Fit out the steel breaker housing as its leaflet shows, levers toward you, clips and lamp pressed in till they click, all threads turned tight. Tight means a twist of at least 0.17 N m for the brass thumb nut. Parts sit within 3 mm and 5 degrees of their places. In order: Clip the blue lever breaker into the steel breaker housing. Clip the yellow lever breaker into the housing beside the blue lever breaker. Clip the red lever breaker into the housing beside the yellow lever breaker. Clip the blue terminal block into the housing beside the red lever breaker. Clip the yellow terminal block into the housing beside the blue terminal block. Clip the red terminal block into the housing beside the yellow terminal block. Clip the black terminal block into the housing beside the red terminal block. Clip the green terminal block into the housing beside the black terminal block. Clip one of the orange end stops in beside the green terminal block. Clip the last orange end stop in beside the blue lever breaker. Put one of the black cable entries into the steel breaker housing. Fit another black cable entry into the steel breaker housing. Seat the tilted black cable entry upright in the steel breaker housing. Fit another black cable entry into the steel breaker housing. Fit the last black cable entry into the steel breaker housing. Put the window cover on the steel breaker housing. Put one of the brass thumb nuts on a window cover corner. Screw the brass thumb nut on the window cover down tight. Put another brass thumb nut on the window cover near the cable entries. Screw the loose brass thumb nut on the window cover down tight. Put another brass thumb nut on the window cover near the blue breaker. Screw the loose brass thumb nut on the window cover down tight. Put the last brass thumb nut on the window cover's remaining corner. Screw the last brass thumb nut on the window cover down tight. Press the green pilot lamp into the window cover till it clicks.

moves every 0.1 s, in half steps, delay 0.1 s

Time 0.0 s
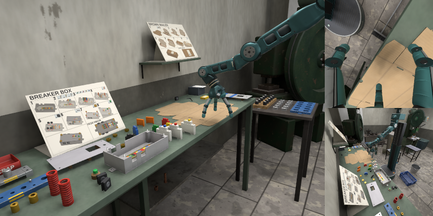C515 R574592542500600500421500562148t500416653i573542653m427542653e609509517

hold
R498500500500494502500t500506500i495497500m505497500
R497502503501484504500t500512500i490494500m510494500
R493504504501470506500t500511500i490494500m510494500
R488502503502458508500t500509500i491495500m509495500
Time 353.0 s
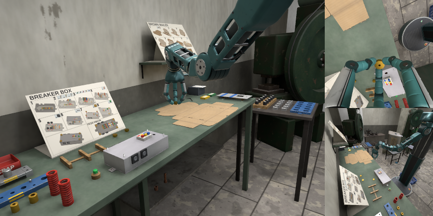C515 R514561501500600500497500400019t500484653i516509652m484509652e542515425

Ri489495495m512494494
Ri489496495m512494494
Ri489496495m512494494
Ri489496495m512494494
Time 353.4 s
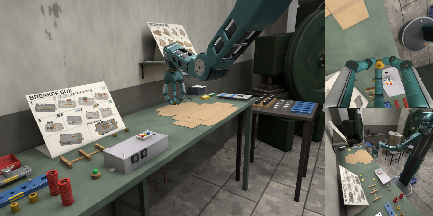C515 R514561501500600500497500400019t500484653i516509652m484509652e541515425

Ri489496495m512494494
Rt500508496i489496495m512494494
Ri489496495m512494494
R500500498i489496495m512494494 B500500500
R494508485500494500500i489496495m512494494
R483520468500488500500i489496495m512494494
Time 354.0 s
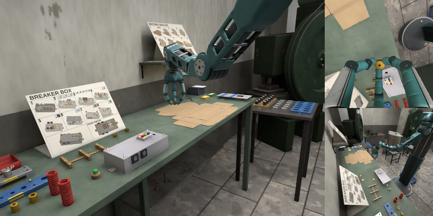C515 R514561500500600500498500400019t500484652i516509652m484509652e541516424

R470534446500480500500i489496495m512494494
R462542429500474500500i489496495m512494494
R460548417500470500500i489496495m512494494
R459550413500468500500i489496495m512494494
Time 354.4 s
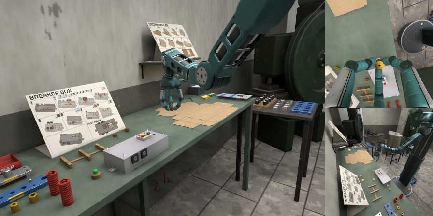C515 R507569488501600500513500401019t500484652i516509652m484509652e542525413

R464546420500470500500i489496495m512494494
R471536436500476502500i489496495m512494494
R479526452500482502500i489496495m512494494
R485518468498488500500i489496495m512494494
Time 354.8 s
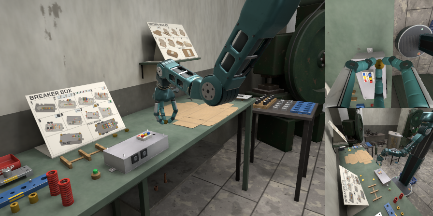C515 R500577473500600501533501405019t500484652i516509652m484509652e544532402

R492510483498494500500i489496495m512494494
Ri489496495m512494494
Ri489496495m512495494
Ri489496495m512495494
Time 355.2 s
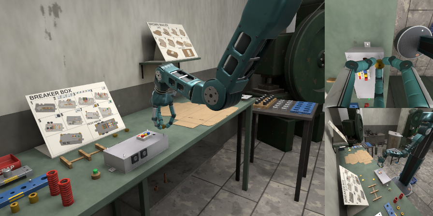C515 R499579470500600500536500407019t500484652i516509652m484509652e544532401

Ri489496495m512495494
Ri489496495m512495494
Ri489496495m512495494
Ri489496495m512495494
Ri489496495m512495494
Ri489496495m512495494
R500500500i489496495m512495494
R502512500i489496495m512495494
R502524498i489496495m512495494
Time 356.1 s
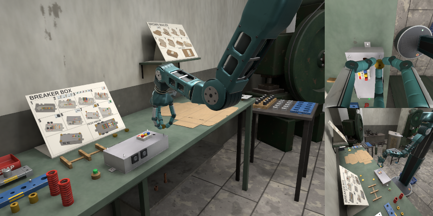C515 R499580470500600500536500407019t500484652i516509652m484509652e544532401

R504528497i489496495m512495494
R502524498i489496495m512495494
R502518500i489496495m512495494
R500514500i489496495m512495494
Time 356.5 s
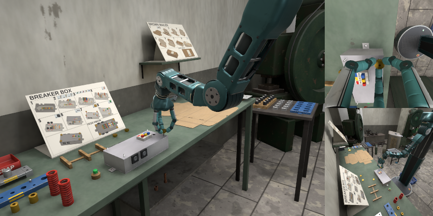C515 R499585469500600500536500407019t500484652i516509652m484509652e545533400

R500508500i489496495m512495494
Ri489496495m512495494
Ri489496495m512495494
Ri489496495m512495494
Ri489496495m512495494
Ri489496495m512495494
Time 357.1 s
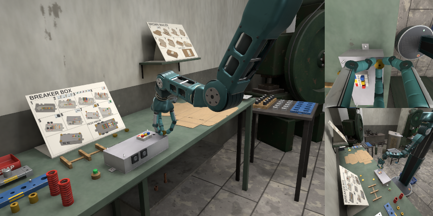C515 R499586470500600500536500407019t500484652i516509652m484509652e545533400

Ri489496495m512495494
R500502500i489496495m512495494
R500506500i489496495m512495494
R500508500i488496495m512495495
R500506500t500506497i491497496m510496495
R502504500t500502499i496499499m504498499
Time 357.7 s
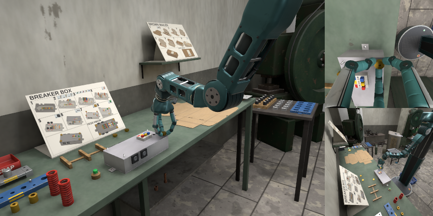C515 R499588470500600500536500407019t500484652i516509652m484509652e545533400

R502502498t500499500i501500500m499500500
Rt500499500i501501500
Rt500499500i502501500m499501500
Rt500498500i502501500m498501500
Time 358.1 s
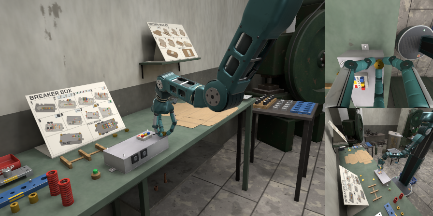C515 R499588469500600500536500407023t500481653i517510652m482510652e545533400

Rt500494500i505503500m496503500
Rt500492500i505503500m494503500
Rm496502500
Rt500497500
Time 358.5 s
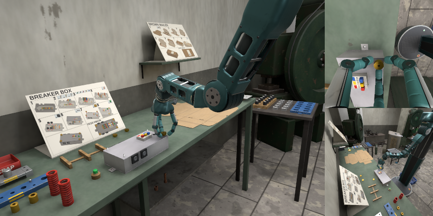C515 R499588469500600500536500407035t500474653i522513652m477513652e545533400

hold
R491496495
R486492488
R499494480
R523498475
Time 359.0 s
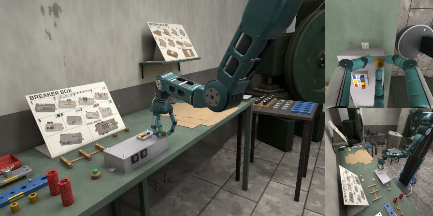C515 R497587468500600500536500407036t500473653i522513652m477513652e545534399

R549500475
R566502478t500503499
R551504464t500510497
R515502451t500511497
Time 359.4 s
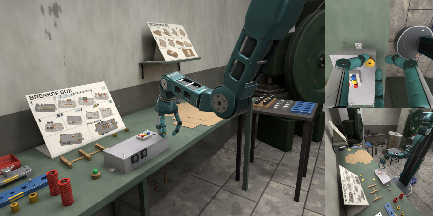C515 R507587464500600500536500407039t500469654i522513652m477513652e552538392

R482498476t500503499
R461500512t500499500
R441502529t500498501
R435502525
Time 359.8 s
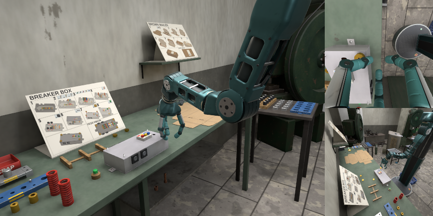C515 R503587460500600500536500407032t500480650i522513652m477513652e548537394

R456500535t500489504
R492498546t500486505
R520502523t500495502
R533500491t500500501
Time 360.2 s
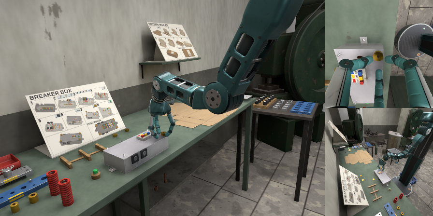C515 R497587467500600500536500407037t500472653i522513652m477513652e545534399

R551498477t500502499
R565500475
R547504463t500510497
R514502454t500510497
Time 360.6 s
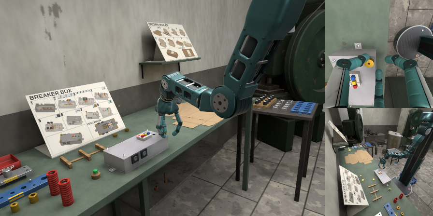C515 R507587463500600500536500407038t500470653i522513652m477513652e552538392

R481498479t500503499
R462500514t500499500
R443500528t500498501
R435502525
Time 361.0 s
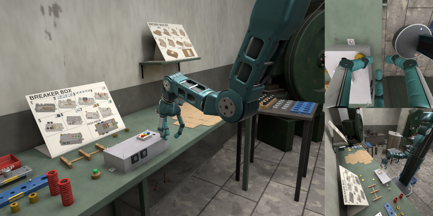C515 R503587460500600500536499407031t500481649i522513652m477513652e549537394

R454500535502500502500t500488505
R488498546t500484506
R520502523t500493502
R533500491t500500499
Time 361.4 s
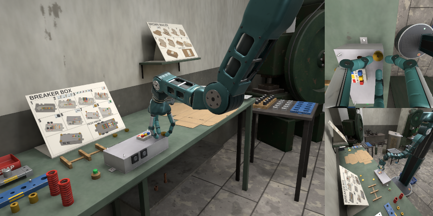C515 R497587467500600500536500407037t500471653i522513652m477513652e545534399

R553498474t500503499
R565498475
R547502463t500510498
R512502454t500510497
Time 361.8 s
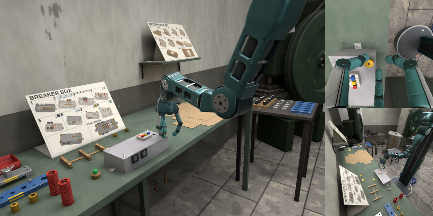C515 R507587463500600500536501407038t500470653i523513652m477513652e552538392

R481500480t500502499
R462500514
R443500528t500498501
R435500525
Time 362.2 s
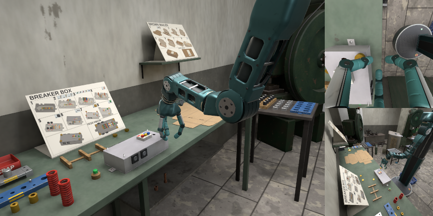C515 R503587460500600500536500407031t500480650i522513652m477513652e549537393

R454500535t500488505
R487500548t500484506
R507502535
Rt500499500
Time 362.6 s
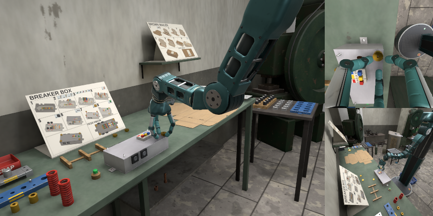C515 R496588467500600500536500407037t500472653i523513652m477513652e544533399

Rt500503499
hold
hold
hold
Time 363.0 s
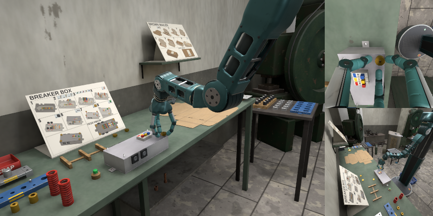C515 R497587468500600500536501407037t500473653i523513652m477513652e544533399

R498502502
hold
R500502500
hold
